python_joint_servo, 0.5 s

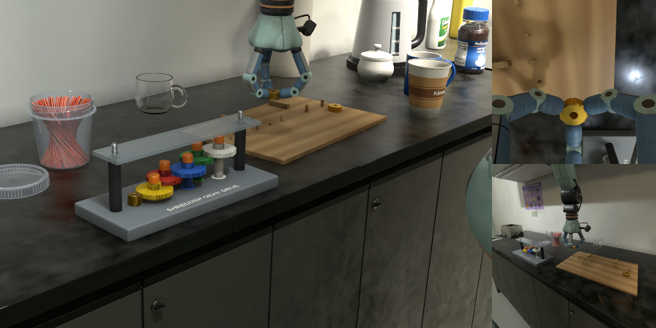R joints -15 27 110 -4 35 -135, 435 123 96, 1 0 -100, -89 45 -1, 25, tips 0 -21 131, 18 10 132, -18 10 131. Torso joints 274. Base. Camera -505 1048 447, 69 -64 -34, -67 -74 3
arm.servo_j([-0.265, 0.469, 1.919, -0.064, 0.612, -2.357])
arm.gripper.move(0.025)
arm.move_thumb(0.000, -0.021, 0.131)
arm.move_index(0.018, 0.010, 0.132)
arm.move_middle(-0.018, 0.010, 0.131)
torso.move(0.274)
base.move(0.000, 0.000, 0.000)

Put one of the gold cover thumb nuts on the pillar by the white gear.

arm.servo_j([-0.376, 0.414, 1.947, -0.079, 0.649, -2.608])
arm.gripper.move(0.010)
arm.move_thumb(0.000, -0.017, 0.130)
arm.move_index(0.009, 0.006, 0.127)
arm.move_middle(-0.010, 0.006, 0.127)
